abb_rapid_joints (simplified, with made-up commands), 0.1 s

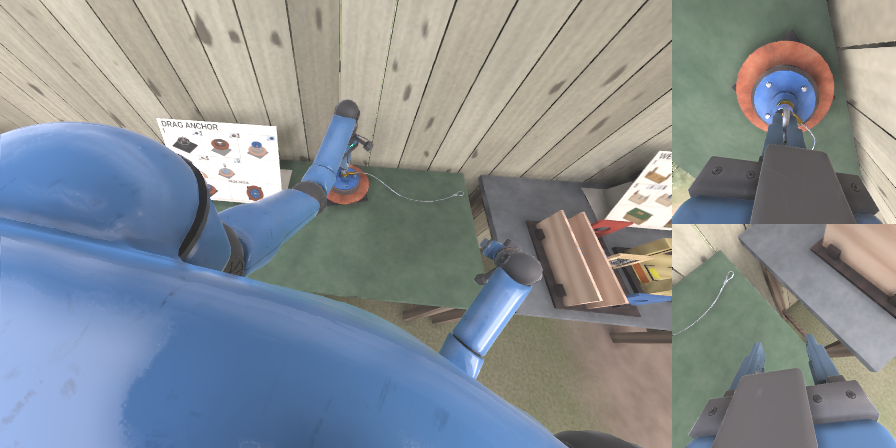R joints 9 1 114 0 -75 0, 565 -294 157, 64 -10 -76, -15 -99 0, 59. L joints 8 41 62 0 -103 70, 660 299 154, 0 0 -100, 98 -21 0, 8. Torso joints 774. Base. Camera 87 30 831, 41 22 -88, 47 -88 0
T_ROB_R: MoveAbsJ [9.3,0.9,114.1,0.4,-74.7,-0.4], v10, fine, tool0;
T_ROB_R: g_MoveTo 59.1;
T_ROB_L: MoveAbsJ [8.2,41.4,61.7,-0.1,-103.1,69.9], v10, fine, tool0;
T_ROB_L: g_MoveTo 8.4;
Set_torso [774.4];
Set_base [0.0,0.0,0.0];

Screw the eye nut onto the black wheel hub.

T_ROB_L: MoveAbsJ [8.1,41.1,62.2,-0.2,-103.0,70.0], v20, fine, tool0;
T_ROB_L: g_MoveTo 0.0;
